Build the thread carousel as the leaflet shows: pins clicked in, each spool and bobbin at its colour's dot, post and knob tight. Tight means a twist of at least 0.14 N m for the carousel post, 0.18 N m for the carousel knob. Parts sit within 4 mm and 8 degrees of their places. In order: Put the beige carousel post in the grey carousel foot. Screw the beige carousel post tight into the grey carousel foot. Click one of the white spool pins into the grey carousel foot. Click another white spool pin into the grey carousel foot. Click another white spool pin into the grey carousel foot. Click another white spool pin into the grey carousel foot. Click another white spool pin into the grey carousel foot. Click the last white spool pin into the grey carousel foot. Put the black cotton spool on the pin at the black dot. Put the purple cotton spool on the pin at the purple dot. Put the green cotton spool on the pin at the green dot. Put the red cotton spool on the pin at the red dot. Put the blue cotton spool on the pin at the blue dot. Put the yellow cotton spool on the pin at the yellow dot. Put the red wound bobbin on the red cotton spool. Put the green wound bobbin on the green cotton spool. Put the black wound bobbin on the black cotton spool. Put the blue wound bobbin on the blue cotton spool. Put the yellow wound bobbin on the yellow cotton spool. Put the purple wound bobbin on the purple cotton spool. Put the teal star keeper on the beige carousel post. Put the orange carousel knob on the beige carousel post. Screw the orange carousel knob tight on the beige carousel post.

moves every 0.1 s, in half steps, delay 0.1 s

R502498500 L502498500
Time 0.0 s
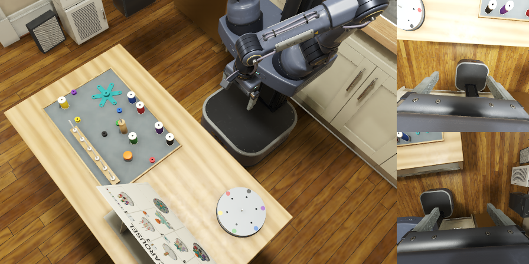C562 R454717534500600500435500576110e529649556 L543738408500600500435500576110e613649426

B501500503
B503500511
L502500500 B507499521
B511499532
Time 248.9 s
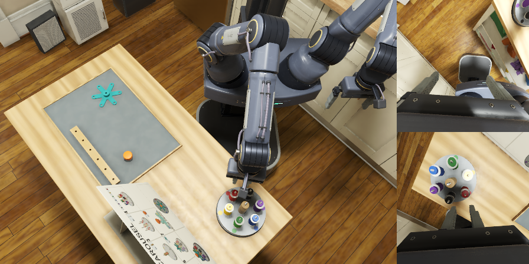C562 R541761343500600499401500517042e546660411 L627726393500600500400500498110e655649464

R407504576e455468534
R409506575
R411508575
R410510573502502502500
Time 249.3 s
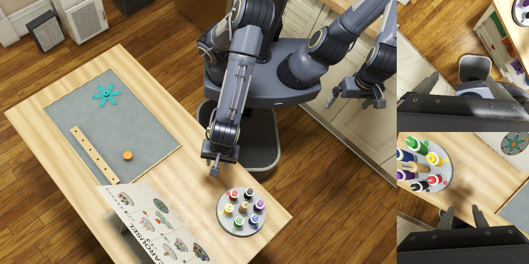C562 R522762358500600499401501517042e536653418 L627726393500600500400500498110e655649464

R410512573
R412512573
R409512575500502500500
R409514575
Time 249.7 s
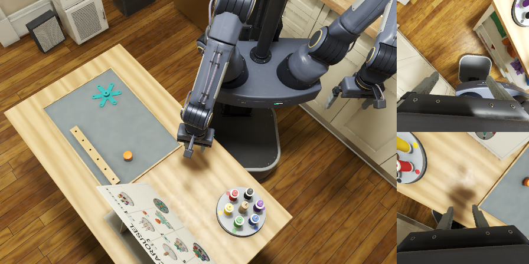C562 R503765373500600500402500518042e523649424 L627726393500600500400500498110e655649464

R412514573e449494521
R411516575e451498520
R412516573e449500517
R412516571
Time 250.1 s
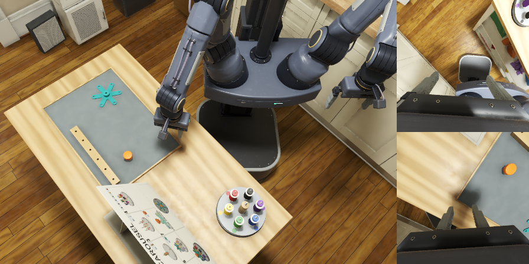C562 R484768388500600500402500518042e512649429 L627726393500600500400500498110e655649464

R412516573
R413518573500502500500
R409518575
R412518571
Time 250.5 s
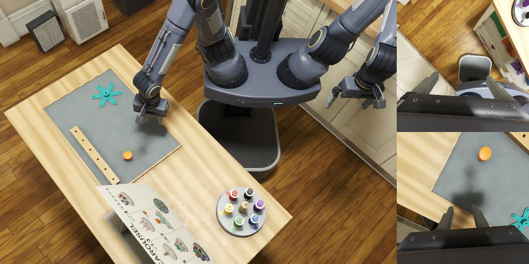C562 R465772403501600499402501519042e500650431 L627726393500600500400500498110e655649464

R414518571
R412520573
R412520573500502502500
R411522575
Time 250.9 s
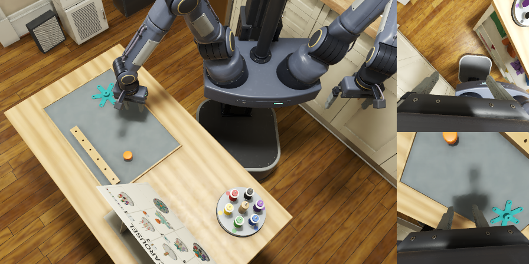C562 R447776418501600500402501519042e489655430 L627726393500600500400500498110e655649464

R413522573
R413522573
R414524571
R427524563500502500500e443548492
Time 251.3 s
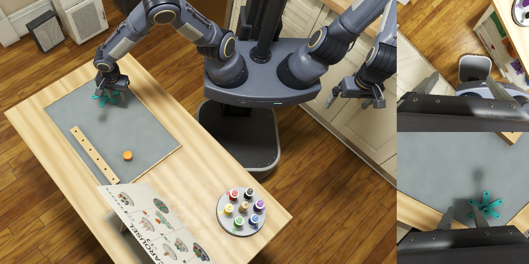C562 R426782435500600500402500520042e476664429 L627726393500600500400500498110e655649464

R443522549e454542494
R470512526e474522499
Re492506501
R502498502
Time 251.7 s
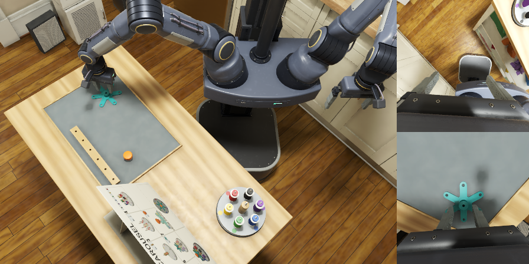C562 R418785441501600499402501521042e470670428 L627726393500600500400500498110e655649464

hold
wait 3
R504498501
hold
hold
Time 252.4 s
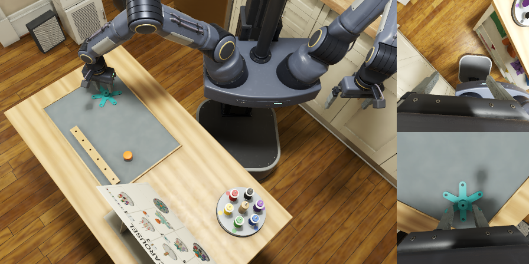C562 R418785441500600500402500521042e470669428 L627726393500600500400500498110e655649464

hold
R500516502
R500534502
R500538502
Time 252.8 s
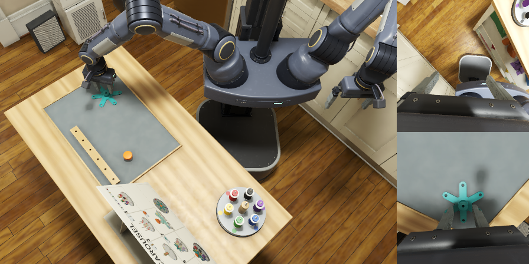C562 R418789441500600500402500521042e468672427 L627726393500600500400500498110e655649464

R500530500
R502516500
R502504500
hold
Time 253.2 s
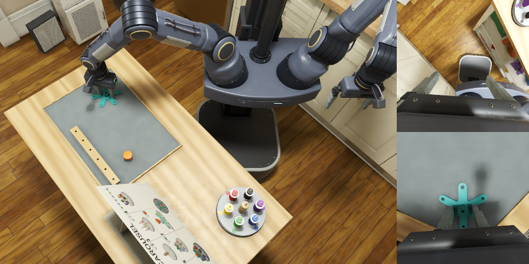C562 R418793441500600500402500521042e466674427 L627726393500600500400500498110e655649464

R502498502500500500460
R502498500500500500460
R500498500500500502460
hold
R502498502500500500467
hold
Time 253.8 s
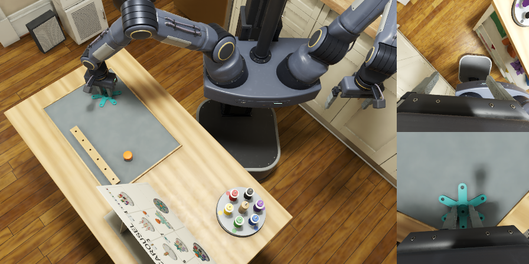C562 R418793441500600500402500521025e466674427 L627726393500600500400500498110e655649464

hold
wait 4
R513478492
R527458477
R550448456500502500500
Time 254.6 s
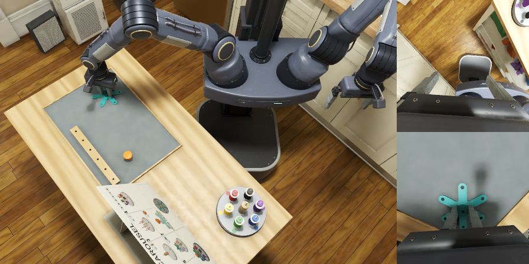C562 R419790440500600500402500521024e469670427 L627726393500600500400500498110e655649464

R569454441
R580460430500502500500
R582466428
R582470428500502500500
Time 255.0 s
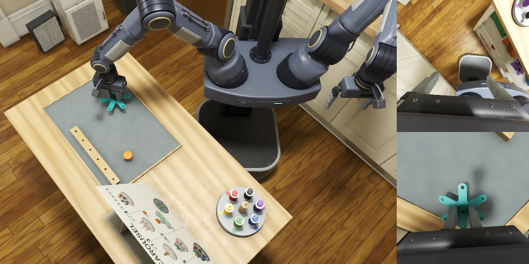C562 R434781427499600500402499522024e484660427 L627726393500600500400500498110e655649464

R582472428e563468496
R585472427500502498500e563472496
R587474425500502498500
R585476427
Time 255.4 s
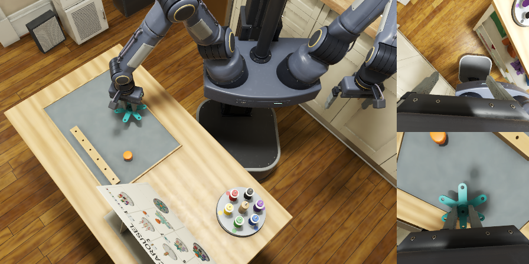C562 R451776411500600500403500524024e497653427 L627726393500600500400500498110e655649464

R585476427500502500500
R585478427
R585478425500502500500
R587478425
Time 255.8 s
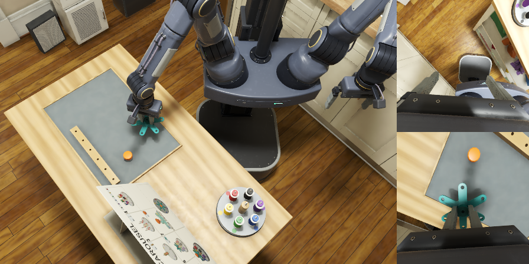C562 R469771396499600501403499525024e508651425 L627726393500600500400500498110e655649464

R585480425498504498500
R583480426e558502477
R585480425
R585482427500502500500
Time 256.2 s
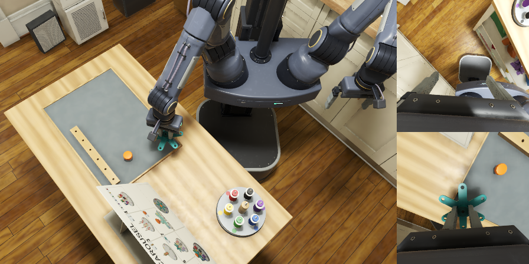C562 R489766377500600500404500527024e521651421 L627726393500600500400500498110e655649464

R584482429
R585482427498502500500
R585484425
R583484424500502500500
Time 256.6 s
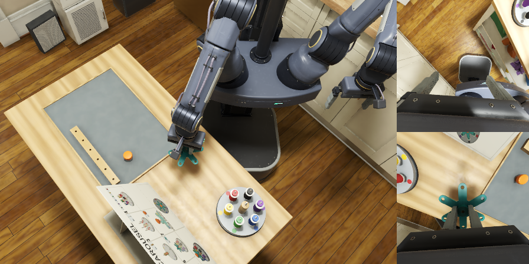C562 R505763364499600500404499528024e532654416 L627726393500600500400500498110e655649464

R585484425500502500500
R587486425e553530469
R585486427498502498500e551534466
R585488425
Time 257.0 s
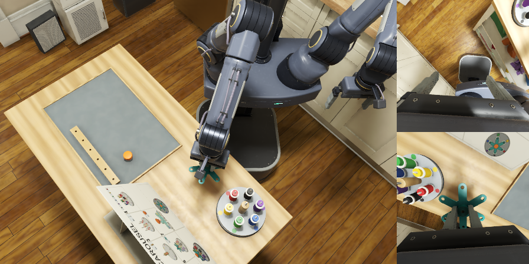C562 R523760348499600501404499529024e544660409 L627726393500600500400500498110e655649464

R583488424498502500500
R583492424500502500500
R580494428
R571504439498502498500
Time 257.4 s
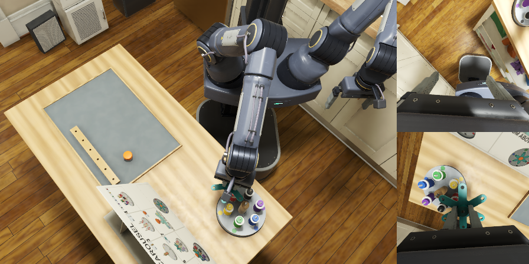C562 R541759332499600501405499531024e552670401 L627726393500600500400500498110e655649464

R555510453498502500500
R530508474
hold
hold
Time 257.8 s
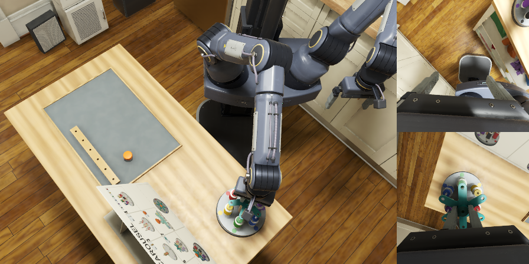C562 R551760323499600501405499532024e555675397 L627726393500600500400500498110e655649464

hold
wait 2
R496498501
R496498503
hold
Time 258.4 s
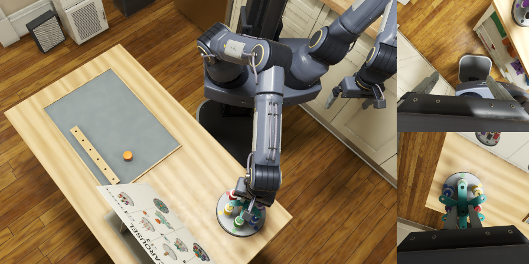C562 R550760323500600500405499532024e554675397 L627726393500600500400500498110e655649464

hold
hold
R500506502
R500514502
R500516502
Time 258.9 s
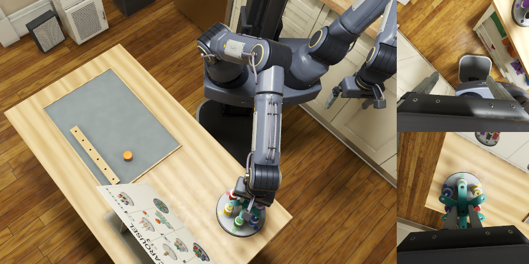C562 R550761323499600500405499532024e555676397 L627726393500600500400500498110e655649464

R500514502
R498514502
R498516502
R498518502
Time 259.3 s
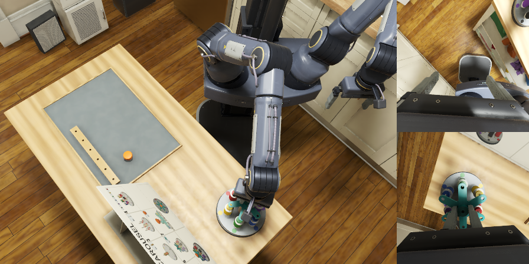C562 R550765323500600500405499532024e555677396 L627726393500600500400500498110e655649464

R500516502
R500514502
R500512502
R498510502
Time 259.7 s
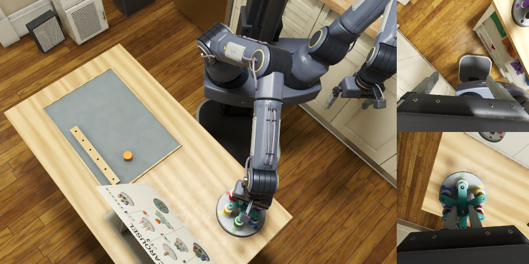C562 R550768323499600500405499532024e555678395 L627726393500600500400500498110e655649464

R498508502e506508497
hold
R500502502
hold
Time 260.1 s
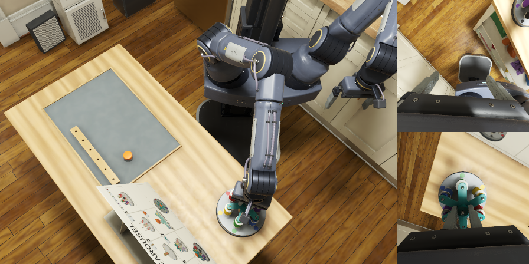C562 R550769323499600500405499532024e556679395 L627726393500600500400500498110e655649464

hold
R500502502500502500515
R500502502500502500511
hold
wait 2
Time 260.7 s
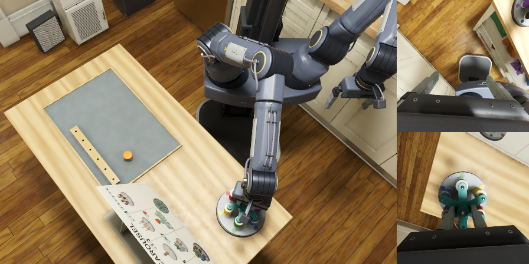C562 R550770323499600500406499533037e556679395 L627726393500600500400500498110e655649464

hold
R498482502
R497452504
R483430510
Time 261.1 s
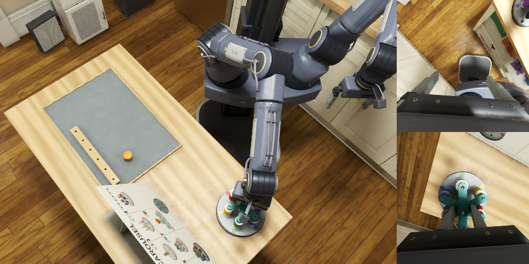C562 R550768323499600500405499533035e556677396 L627726393500600500400500498110e655649464

R457424520
R431440533500502500515
R414464543500504498500
R405486548e463464523
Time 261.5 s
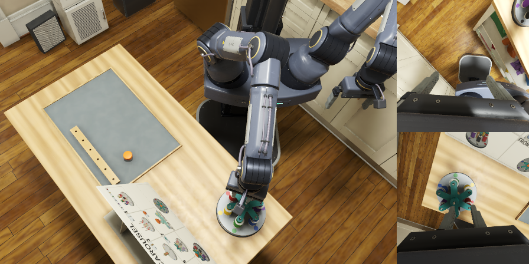C562 R538754329500600500406500534036e548667402 L627726393500600500400500498110e655649464

R399500549500502500500
R401510549
R401516549500502500500
R403520547500504500500
